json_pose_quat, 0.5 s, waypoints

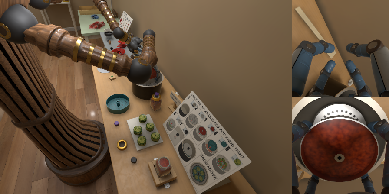R 664 -26 161, 0 0 -100, 86 51 0, 159, tips 0 -92 180, 89 0 179, 0 87 180, -90 0 179. L 742 238 199, 77 0 -64, 59 41 70, 44, tips 0 32 179, 32 0 179, 0 -32 179, -31 0 179. Base. Camera 309 -892 804, 27 67 -69, 94 -35 3
{"right": {"position": [0.664, -0.026, 0.161], "rotation": [0.002, -0.495, -0.869, -0.001], "gripper": 0.159, "thumb": [0.000, -0.092, 0.180], "index": [0.089, 0.000, 0.179], "middle": [0.000, 0.087, 0.180], "ring": [-0.090, 0.000, 0.179]}, "left": {"position": [0.742, 0.238, 0.199], "rotation": [0.355, 0.493, 0.761, 0.228], "gripper": 0.044, "thumb": [0.000, 0.032, 0.179], "index": [0.032, 0.000, 0.179], "middle": [0.000, -0.032, 0.179], "ring": [-0.031, 0.000, 0.179]}, "base": [0.000, 0.000, 0.000]}

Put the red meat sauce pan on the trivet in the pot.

{"right": {"position": [0.664, -0.026, 0.100], "gripper": 0.144, "thumb": [0.000, -0.081, 0.181], "index": [0.067, 0.002, 0.180], "middle": [0.000, 0.067, 0.181], "ring": [-0.067, 0.002, 0.180]}, "left": {"thumb": [0.000, 0.031, 0.179], "middle": [0.000, -0.031, 0.179]}}
